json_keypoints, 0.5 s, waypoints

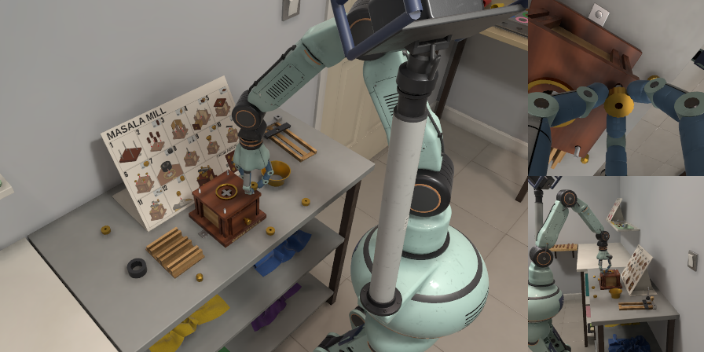R 371 166 132, 0 -2 -100, -100 0 0, 19, tips 0 -16 146, 17 9 147, -15 9 146. Base. Camera -310 814 1049, 51 -52 -68, -70 -71 2
{"arm": {"points": [371.1, 168.5, 252.4, 390.9, 165.7, 132.4, 352.0, 165.5, 132.4], "thumb": [0.0, -15.9, 146.3], "index": [16.9, 9.4, 146.5], "middle": [-14.8, 8.7, 146.1]}, "base": [0.0, 0.0, 0.000]}

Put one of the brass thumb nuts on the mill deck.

{"arm": {"points": [371.1, 168.6, 238.4, 383.4, 165.6, 118.4, 359.5, 165.5, 118.4], "thumb": [0.0, -5.8, 141.9], "index": [2.4, 0.9, 138.5], "middle": [-1.4, 2.3, 139.0]}, "base": [-0.3, 0.0, 0.000]}
